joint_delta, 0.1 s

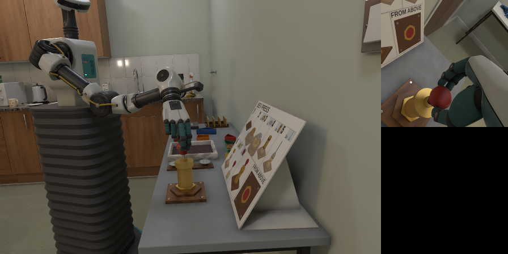R joints 49 -1 57 -32 -84 55, 644 -310 168, 0 -1 -100, 55 -84 1, 35, tips 14 22 124, 24 71 125, 6 71 125, -10 43 56, -22 42 51. Torso joints 391. Base. Camera 922 -1022 383, -32 92 -21, 95 32 -5

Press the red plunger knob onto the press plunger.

R500500500500500500523t501483500i500517500m500517500r500498502l500499502 B500500500
